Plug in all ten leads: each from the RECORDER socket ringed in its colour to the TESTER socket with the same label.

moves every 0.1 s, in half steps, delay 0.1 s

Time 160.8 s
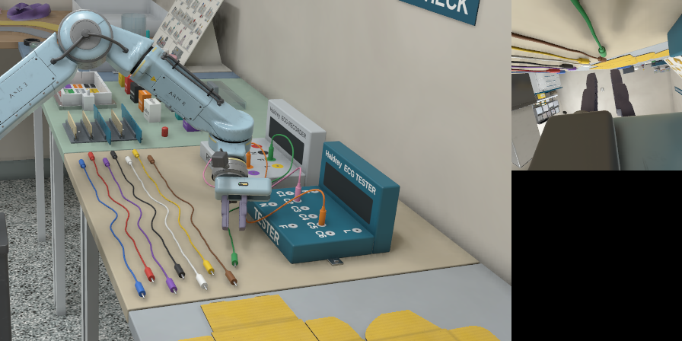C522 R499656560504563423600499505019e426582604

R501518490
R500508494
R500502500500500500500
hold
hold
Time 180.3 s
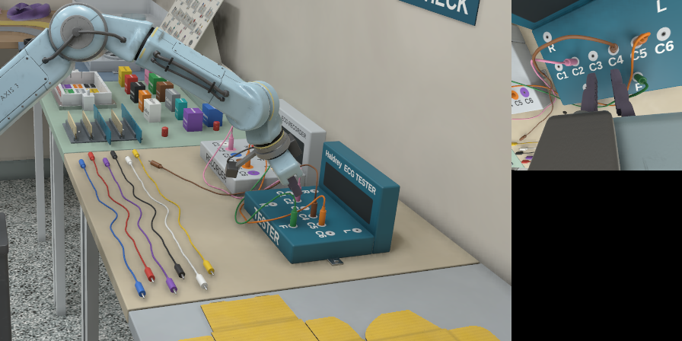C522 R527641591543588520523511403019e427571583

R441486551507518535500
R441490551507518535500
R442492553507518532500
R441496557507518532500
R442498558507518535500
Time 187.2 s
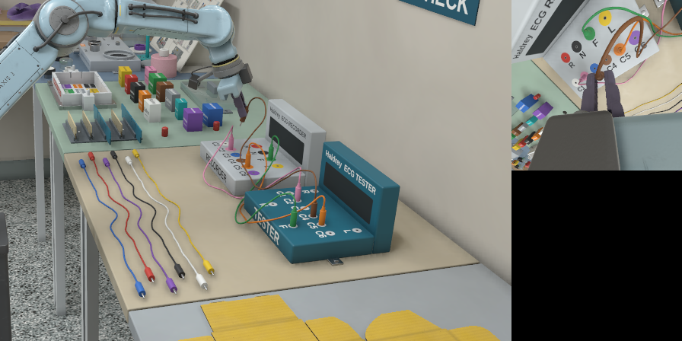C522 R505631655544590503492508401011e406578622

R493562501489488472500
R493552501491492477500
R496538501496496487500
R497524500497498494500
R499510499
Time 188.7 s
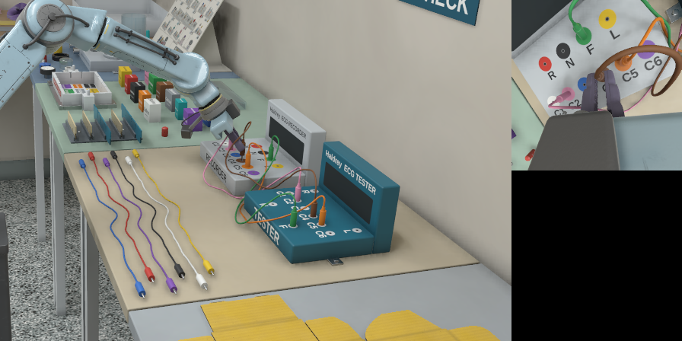C522 R504648656561579502501502400011e400580627

R500520500
R500524500
R500528500
R500532500
R500526500
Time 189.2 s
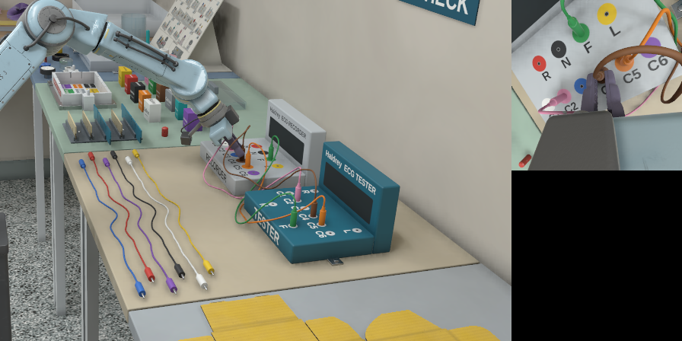C522 R504651655563578503502502400011e400582628

R500524500
R500512500
R500502500
R500498500
hold
hold
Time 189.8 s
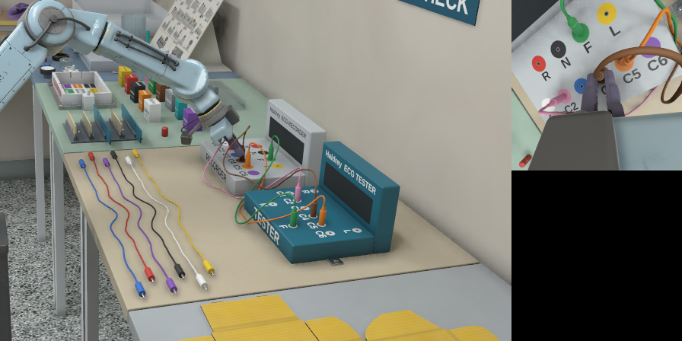C522 R504651655562579502501502400011e401582628

R500498500500500500510
R500498500500500500508
hold
hold
hold
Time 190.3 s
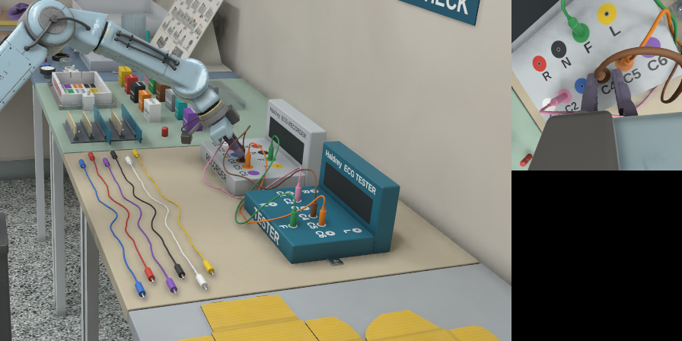C522 R504651656561579502501502400021e401581628

hold
hold
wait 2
R484484501503502506500
R469468503506506511500
R452456506513512518500
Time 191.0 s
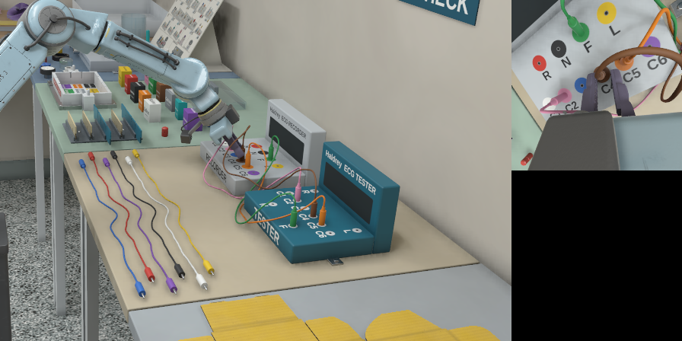C522 R502649656559581503500503400019e399578627

R445458507517518525500
R448466507517518528500
R455478509517518528500
R459488507517518528500
R456490504518518530500
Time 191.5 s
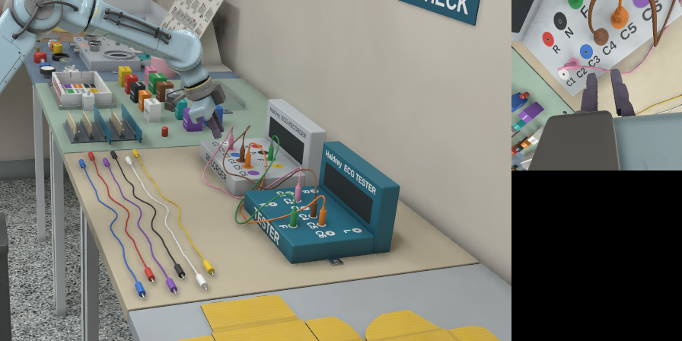C522 R489640658540591508481516403019e396571621

R458492506520518528500
R456494507520520528500
R453498507517518528500
R455500506517518528500
R456502507518518530500
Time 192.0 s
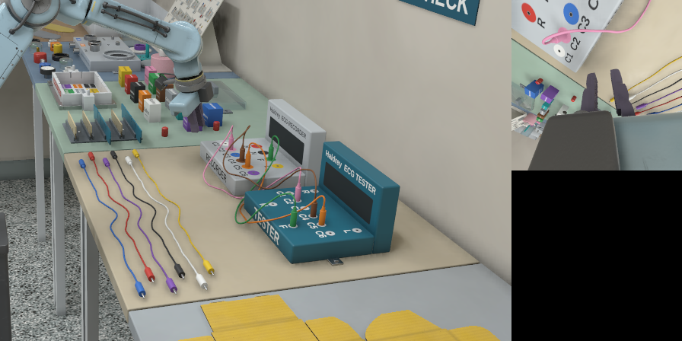C522 R476638659518596519460525412019e396567615

R456504507518518530500
R455508509518518530500
R456510507517518528500
R459512507518518527500
R460514509520520528500
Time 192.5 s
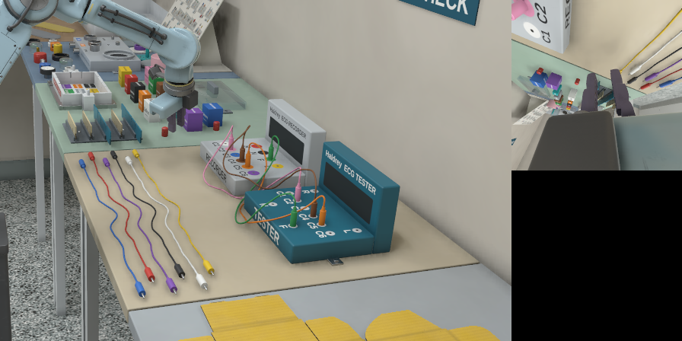C522 R465640662497594535438526426019e396564611

R460516509518518530500e503498494
R463518509517518528500
R466522509518518527500
R468524510520520528500
R470526510517518528500
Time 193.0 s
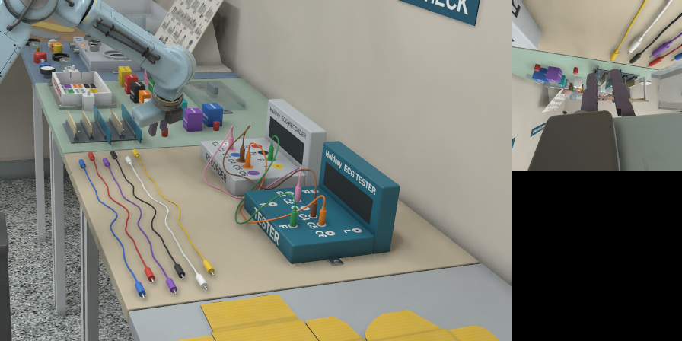C522 R455645664483585551422520441019e397564610

R472528511518518530500
R477530511520518528500
R480532511518518527500
R483534514516516524500
R486532514511512520500
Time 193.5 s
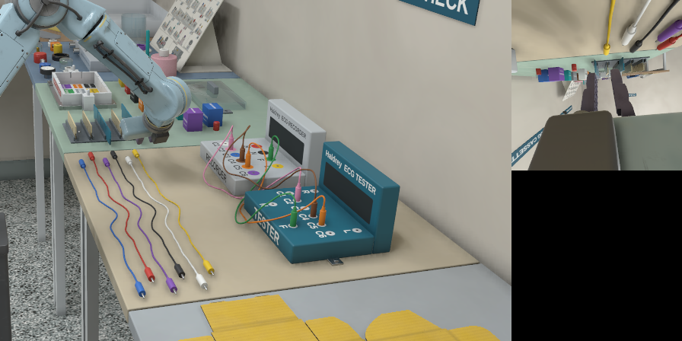C522 R448653667473567569409505460019e404567610

R493526510506506511500
R496516507504502504500
R497508503
R499504501500500500500
R500500500
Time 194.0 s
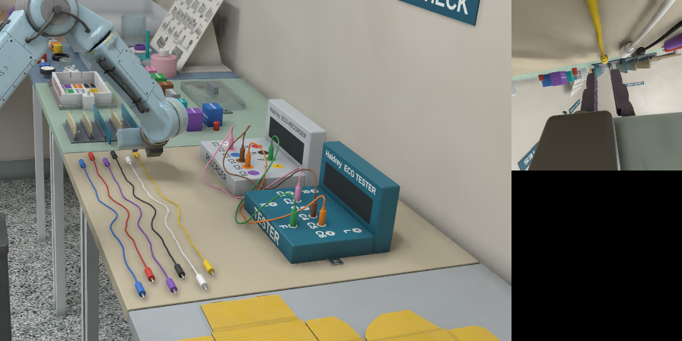C522 R446658670471561574407500464019e406570612

hold
hold
R490510513500502500500
R482522524500504500500
R482526530
R489522525
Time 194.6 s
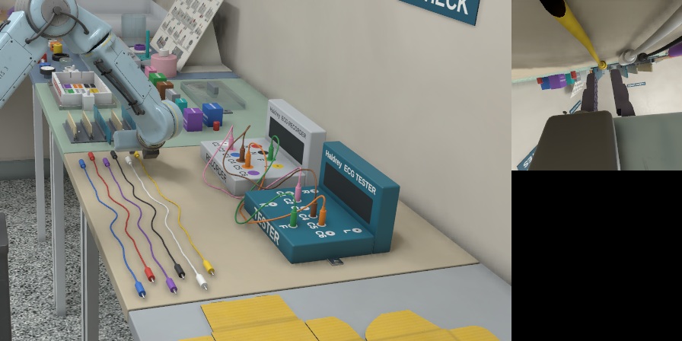C522 R444662674473561574406500465019e405571615

R492514517
R497506508
hold
hold
R499500499500500500481
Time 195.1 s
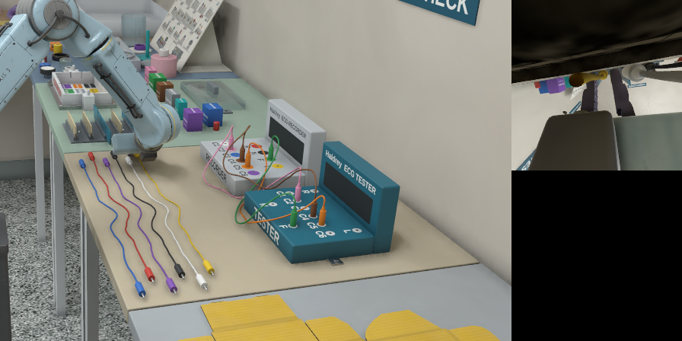C522 R443664676473561574406500465019e405573617

hold
hold
hold
hold
hold
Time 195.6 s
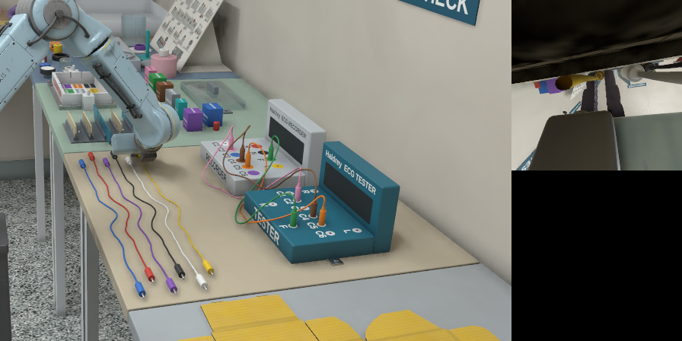C522 R443664676473561574406500465011e405573617

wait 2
R503478500497496494500
R506454500494492489500
R514430497490486482500
R525422494487482476500
R535422490484482473500
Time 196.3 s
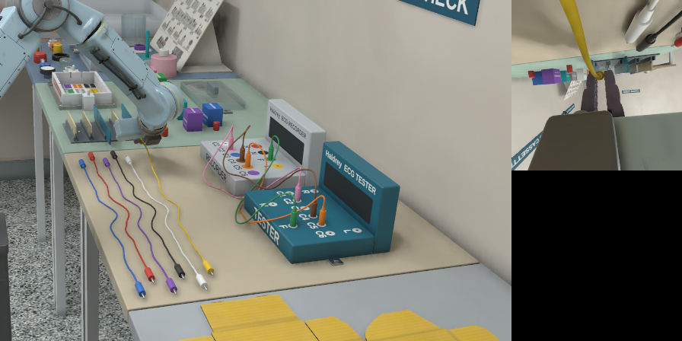C522 R445653676474568568410507458011e401568614

R544426487483480472500
R549434484484480473500
R555440481484480473500
R558446481486480472500
R562450483486480472500
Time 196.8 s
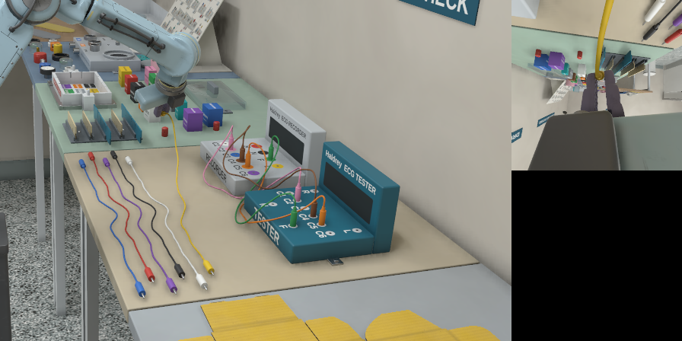C522 R460633671483584551425523438011e398564610

R566456479486480472500
R568462477483480472500
R566466479484480473500
R569472479486480472500
R573474477486480472500
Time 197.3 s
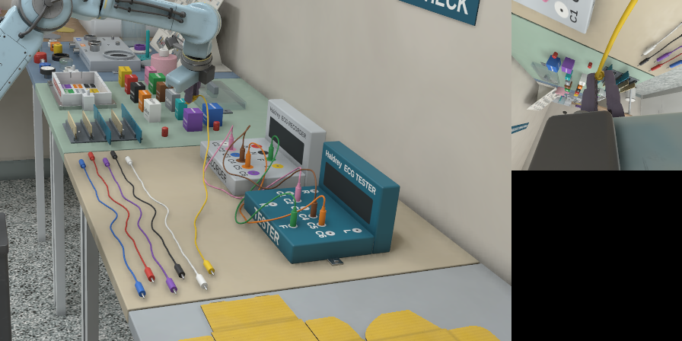C522 R478622665498593537446529421011e405569611

R572478476484480470500
R571484477484480470500
R571488477486482472500
R572492476484482473500
R572494476484480473500
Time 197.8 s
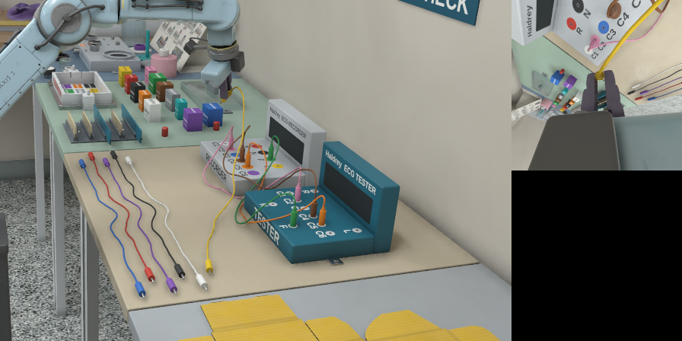C522 R497618658517596524469528409011e415576612

R572500476486480472500
R572508476486480472500
R568518477486480472500
R564532479484480470500
R551548483484480470500
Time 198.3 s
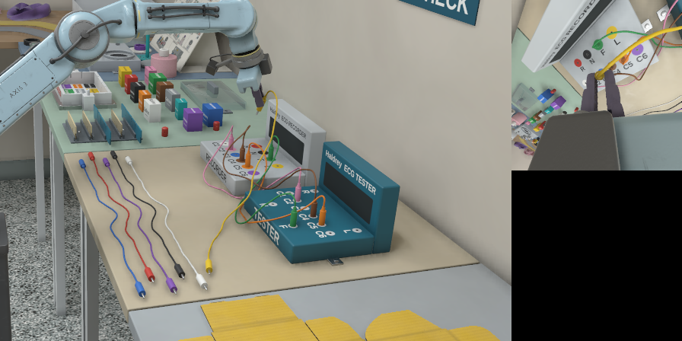C522 R516622652538591515494519402011e422583611

R534564489486480472500
R516574496486480472500
R501576501484482473500
R494568503487484476500
R493556501489486480500
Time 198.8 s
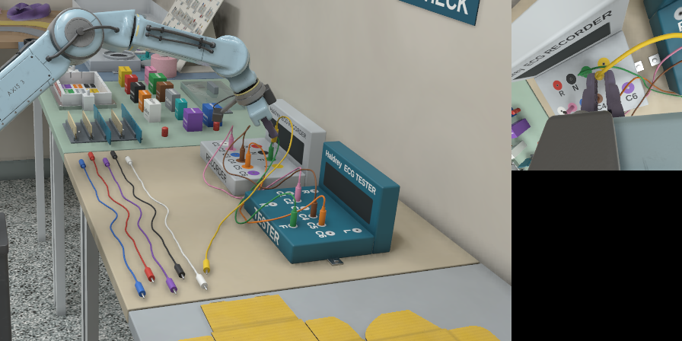C522 R521638650555583512513505401011e418582615

R494536500494492489500
R497522503499498496500
R500510500
hold
R499500499500500500500
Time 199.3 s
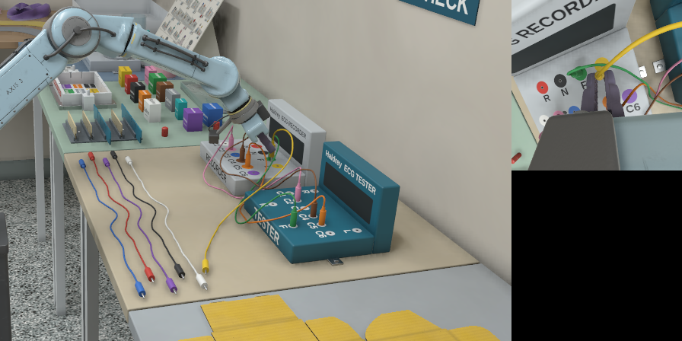C522 R520646650561579512519501402011e415582617

hold
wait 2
R503504500
R507510501
R514508503
R518504501
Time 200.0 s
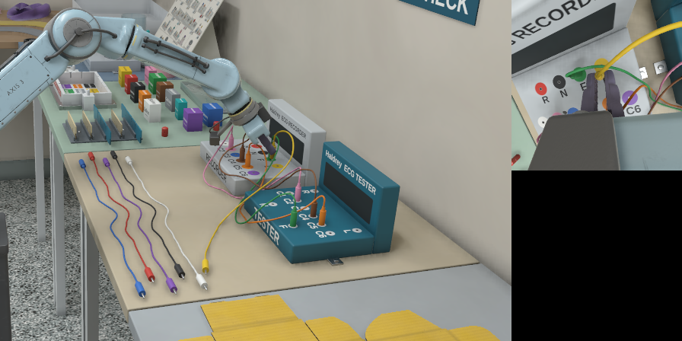C522 R522647651561579512519501402011e417583618

R516502501
R510500501
R504502501
R503508500
R500514500
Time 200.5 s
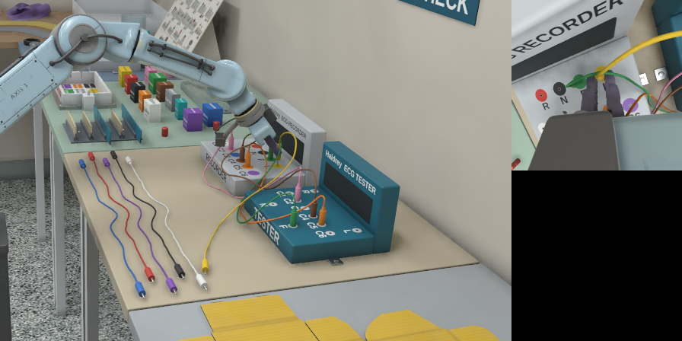C522 R524648651561579512519501402011e419586617

R500518500
R500520500
R500524500
R500526500
R500532500499500501500
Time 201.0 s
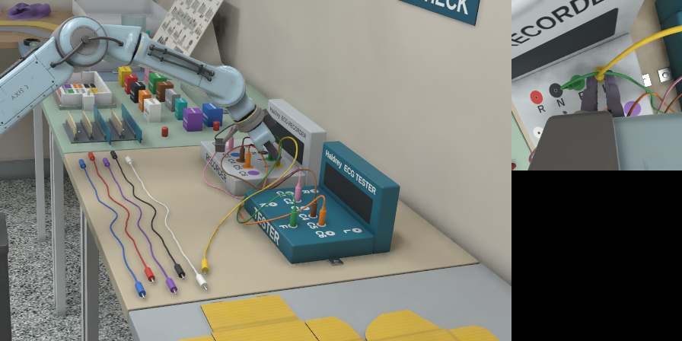C522 R524651651561578512519501402011e419587618

R500526500
R500522500
R500512500
R500500500
R500498500
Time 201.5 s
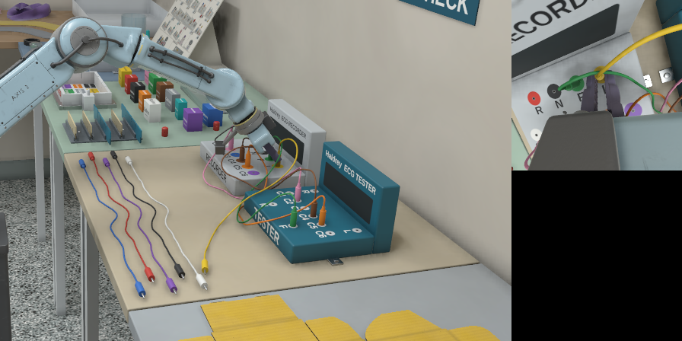C522 R524651651561578512519500402011e419587618

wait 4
R497496500
hold
hold
R497496500500500500510
R497496500500500500508
hold
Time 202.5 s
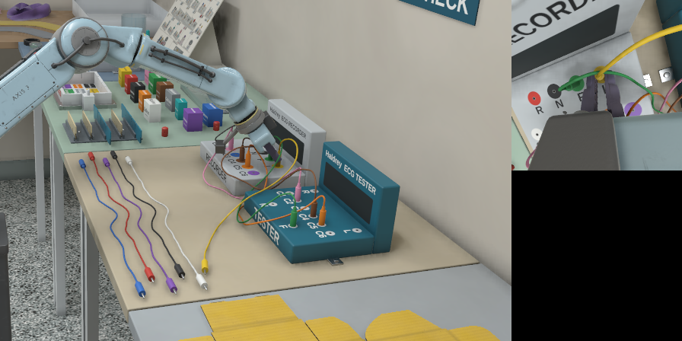C522 R524651651561579512519500402014e419586618

R500500500
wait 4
R500502500
R500504500
hold
hold
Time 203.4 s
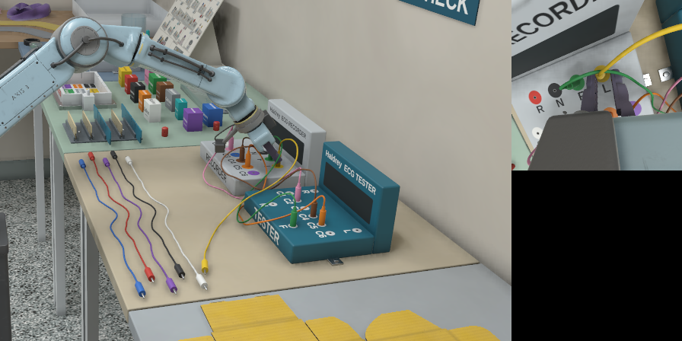C522 R524651651561579512519500402019e419587618

hold
R487484496494496503500
R472468489490492507500
R460456469484486513500
R456458451477482517500
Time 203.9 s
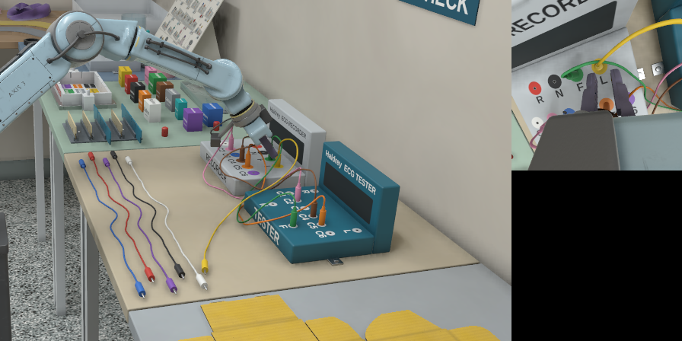C522 R519646648556582510525495403019e416581615

R460466438473480518500
R464476436475478520500
R471484432475478520500
R471490432475480520500
R473494431475480520500
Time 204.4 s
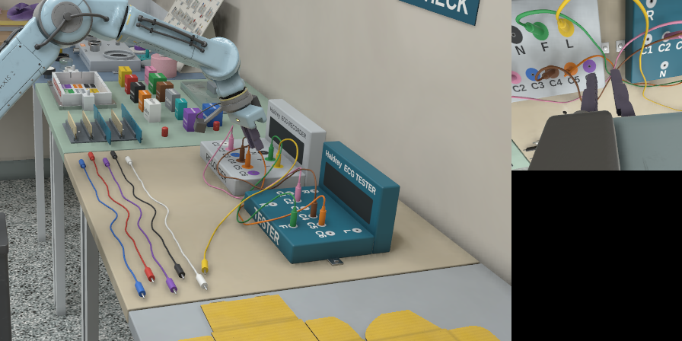C522 R509639631539592498545479413019e414572606

R474494429475478520500
R477496429473478518500
R476498431473480518500
R474502429475480520500
R477502429475480520500
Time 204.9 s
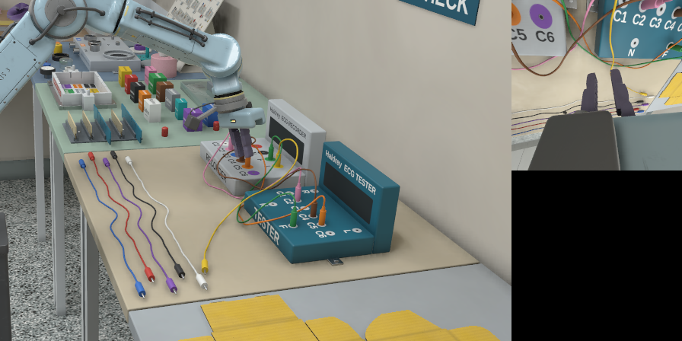C522 R502638611524595482566471431019e414568600

R479504428475480520500
R479504428473480518500
R479506428473478518500
R479508431475478520500
R480510429475480520500
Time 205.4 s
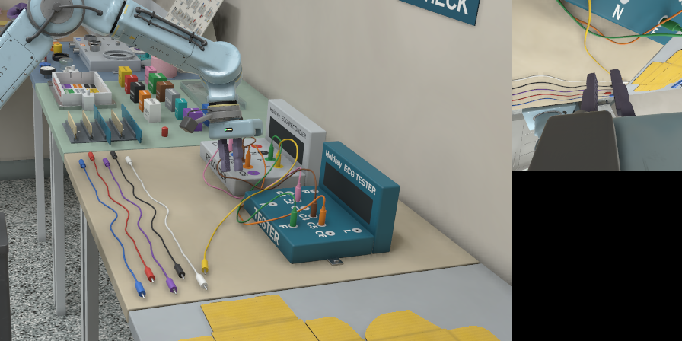C522 R496640592512592463583470453019e414566597

R480512429473480518500
R481512431473480518500
R481516431475478520500
R481518431475478520500
R483520432473480518500
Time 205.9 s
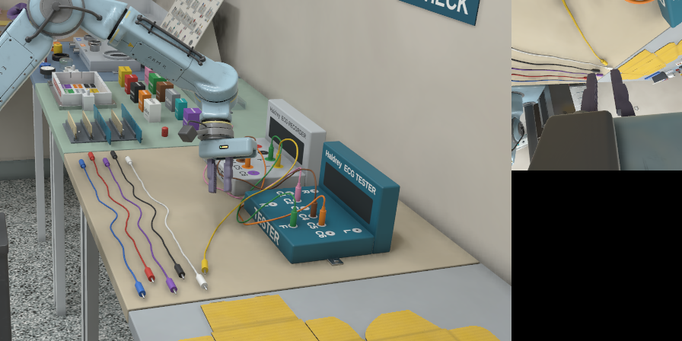C522 R491644573505583444595478478019e414566596

R484524434473480518500
R484528436475480520500
R487534439476480518500
R488538443475480517500
R491538455477482517500
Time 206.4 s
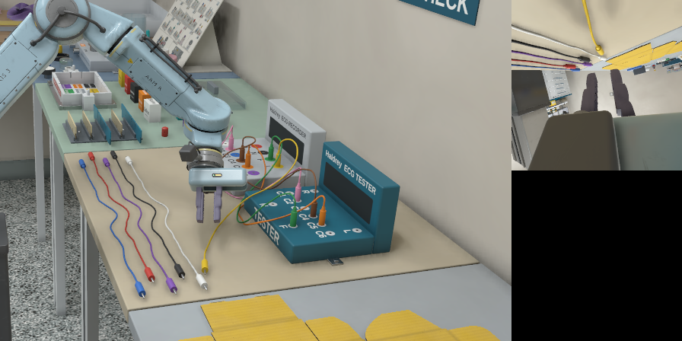C522 R487652556504568427600493500019e418570598

R496536467482486513500
R499528479490492507500
R500518489497496503500
R500508494500498500500
hold
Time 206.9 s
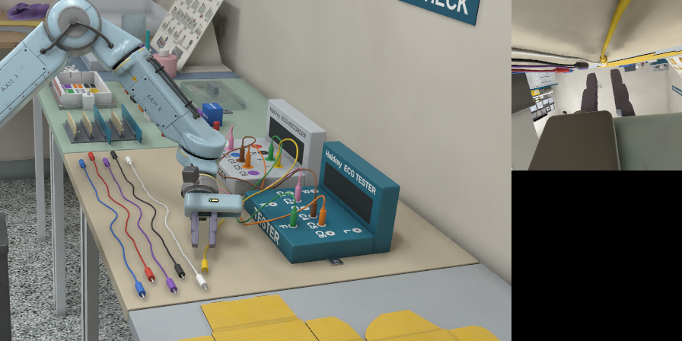C522 R486658550506562422600500508019e421574601

hold
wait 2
R504508487500502500500
R508518475
R507524470
R503522475
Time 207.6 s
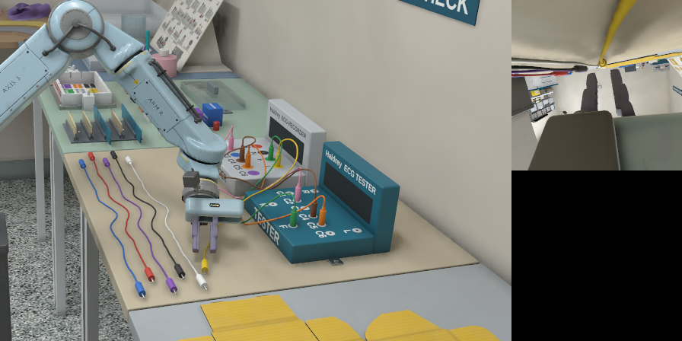C522 R487661547505562422600500507019e424576600

R501514482
R501506490
R500502497
hold
hold
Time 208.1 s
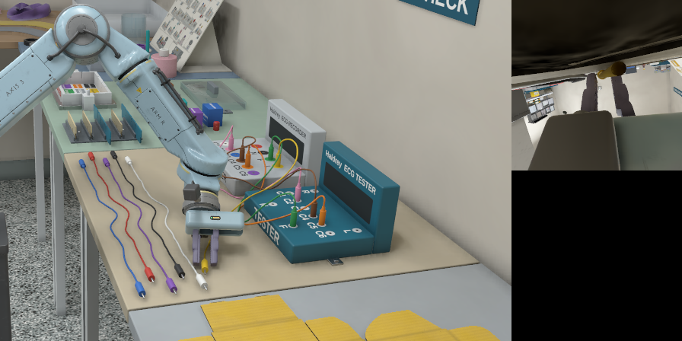C522 R487664544505562422600500507019e426577599

R500500500500500500481
hold
hold
hold
hold
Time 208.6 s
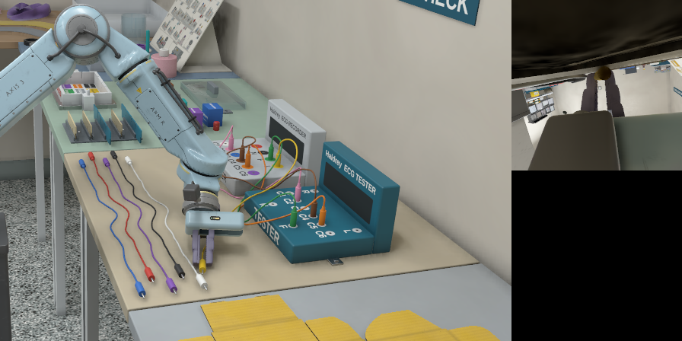C522 R487664544505562422600500507010e426577599

hold
R503478500504504499500
R507454504511508494500
R517432508520512489500
R527426513525514486500
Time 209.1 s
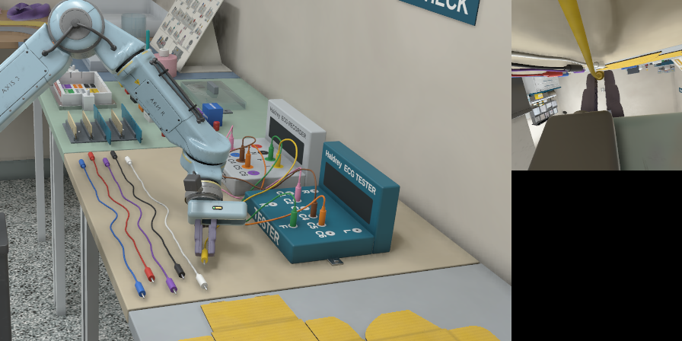C522 R489655545504568426600495501010e422571594

R534432514528516486500
R537444514528518486500
R538454515528516486500
R540456517530516484500
R541462518530516484500
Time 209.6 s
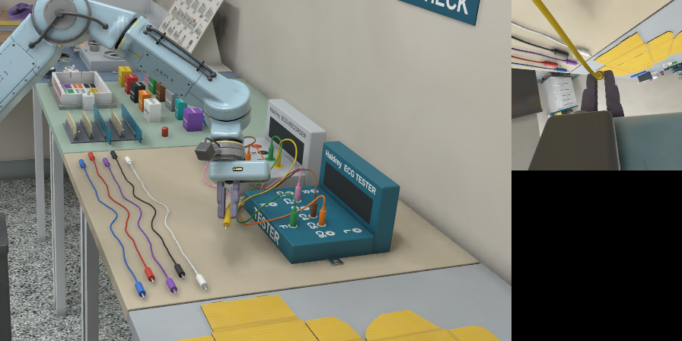C522 R498641548505583444598484485010e421566585

R545466520528518486500
R547468518528516486500
R548470520530516484500
R548472520530516484500
R550476521528516486500
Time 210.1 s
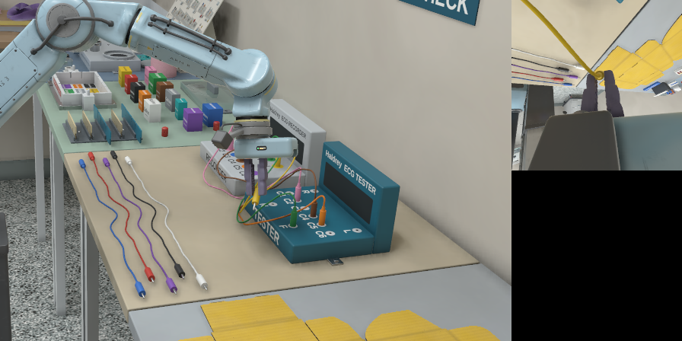C522 R510632553510594467591478465010e425567577

R550480521528518486500
R550482521530518484500
R551482520530516484500
R551484520530516484500
R552488521530516484500
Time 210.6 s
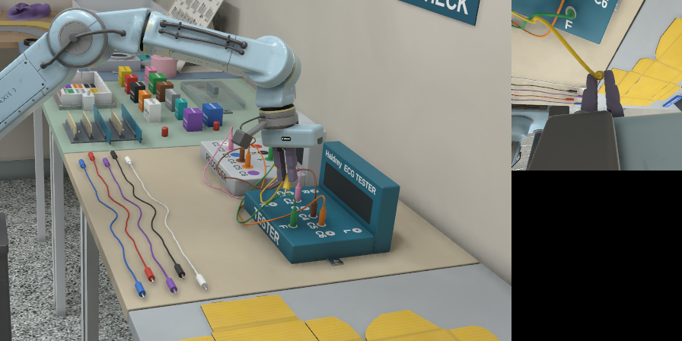C522 R526626560521597493579478443010e433574570

R551490522528516486500
R552492521528516486500
R552496521530516484500
R551498520530518484500
R550500521530518484500
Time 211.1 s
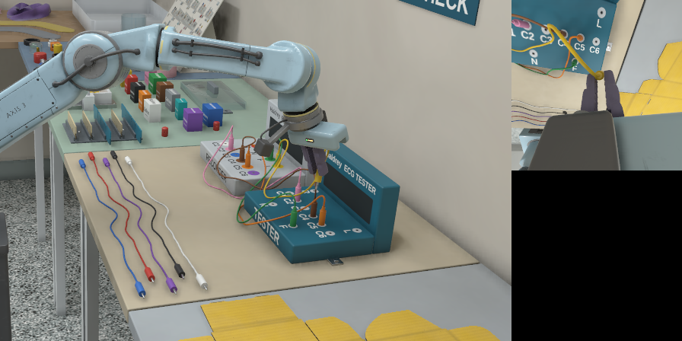C522 R539624565535593514567486427010e440582564

R552504521530516484500
R551508520527516484500
R550516521525516486500
R545522520524514487500
R541532518518510490500
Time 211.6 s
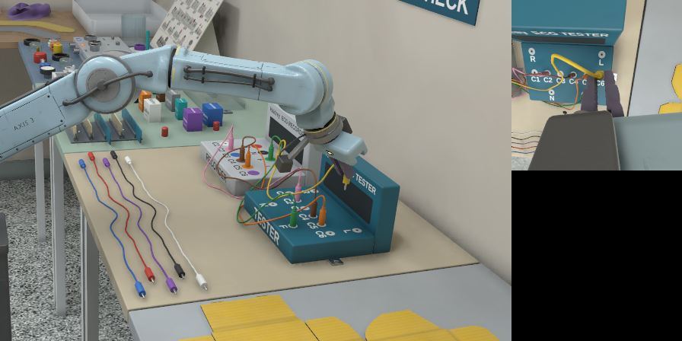C522 R553627571550581529554497416010e446590561

R535540515511506494500
R525548511
R514554506
R506554503
R501548501
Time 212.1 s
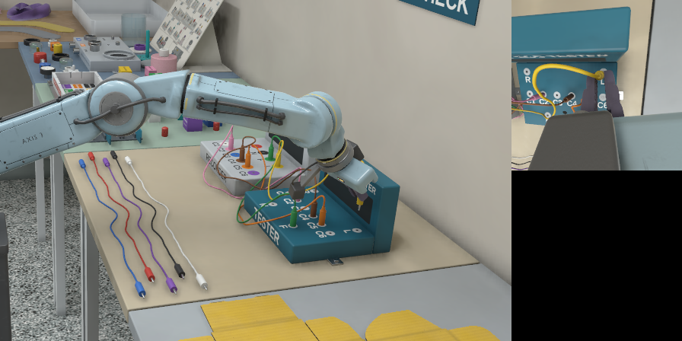C522 R559640573553579532551500414010e450598561

R500536500
R499520499
R499508499
hold
R500500500
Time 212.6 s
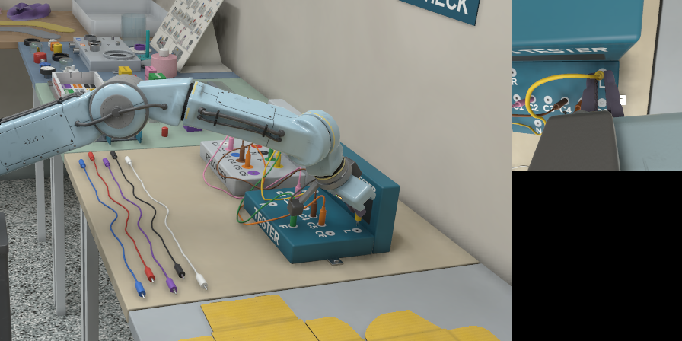C522 R559646573553579532551500414010e450598561

hold
hold
R501504499501500499500
R501510499
R501512499503500500500
R501512501
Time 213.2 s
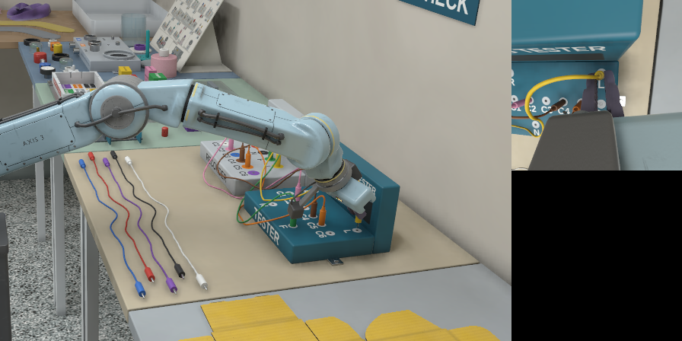C522 R559647573553578533551501414010e451599560

R501514501
R499516501
R500520500
R500526500
R500530500
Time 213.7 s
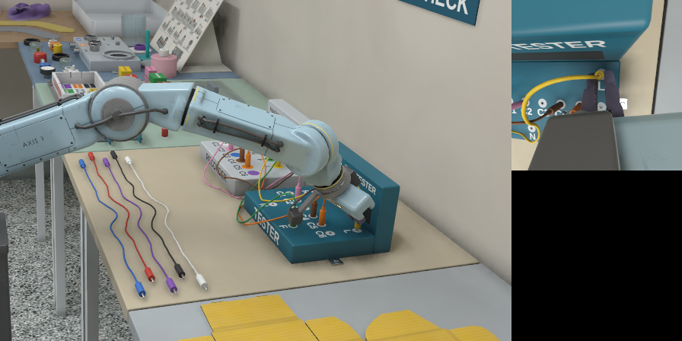C522 R559650573554577533552501414010e451599560

R500534500
hold
R500526500
R500510500
R500500500
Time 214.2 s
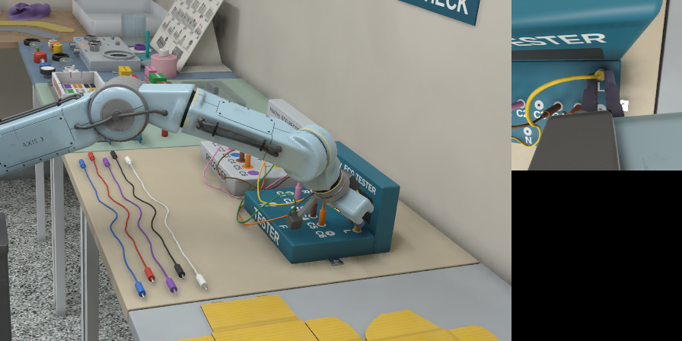C522 R559652573554577534551501414010e451599560

R500496500
hold
hold
R499496499500500500510
R499496499500500500509
